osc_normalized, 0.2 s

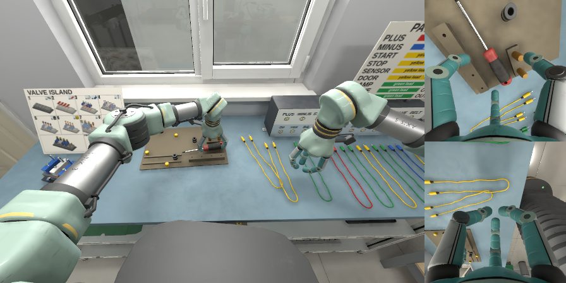R 452 -262 946, 0 0 -100, -92 40 0, 15, tips 0 -15 147, 13 8 147, -13 8 146. L 635 55 836, 19 6 -98, 94 28 20, 102, tips 0 63 147, 49 -29 147, -49 -29 147. Base. Head 5 46. Camera 108 5 1391, 69 6 -72, 8 -100 0

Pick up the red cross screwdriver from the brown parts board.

[0.000, 0.000, 0.000, 0.000, 0.000, 0.000, 0.79, 0.000, 0.000, 0.000, 0.000, 0.000, 0.000, 0.000, 0.000, 0.000, -0.002, 0.000, -0.036, 0.000, 0.000, 0.000, -0.16, 0.000, -0.034, 0.000, -0.041, 0.023, 0.000, 0.041, 0.023, 0.000, 0.000, 0.000, 0.000, 0.000, 0.000]
